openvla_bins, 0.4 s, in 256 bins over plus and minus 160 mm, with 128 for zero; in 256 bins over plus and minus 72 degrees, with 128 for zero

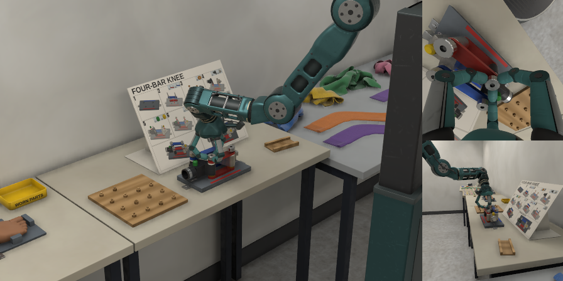R 3 61 2159, 3 90 44, -54 38 -75, 22, tips 0 -19 135, 16 9 136, -17 10 136. Base. Camera 1052, -1 -91 -42

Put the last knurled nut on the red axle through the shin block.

128 127 128 128 127 128 49 128 124 129 131 130 129 125 131 128 128 128 128
